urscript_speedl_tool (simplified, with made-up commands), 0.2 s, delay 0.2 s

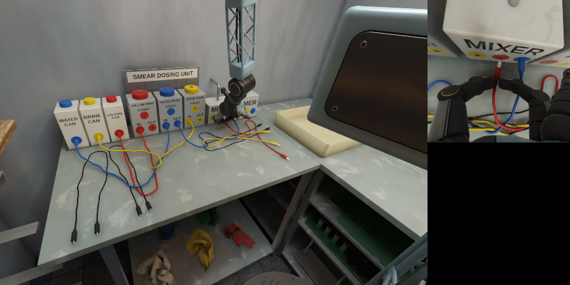R 93 486 918, -13 86 50, 88 -13 45, 5, tips 0 -19 162, 30 126 155, 0 9 160, -30 126 155. Camera 1332, 4 56 83, 100 -7 0

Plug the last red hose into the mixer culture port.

speedl(in_tool([0.021, -0.003, 0.011, 0.00, 0.00, 0.00]), a=5)
rq_move(255)
set_thumb([0.000, 0.000, 0.000])
set_index([0.000, 0.000, 0.000])
set_middle([0.000, 0.000, 0.000])
set_ring([0.000, 0.000, 0.000])
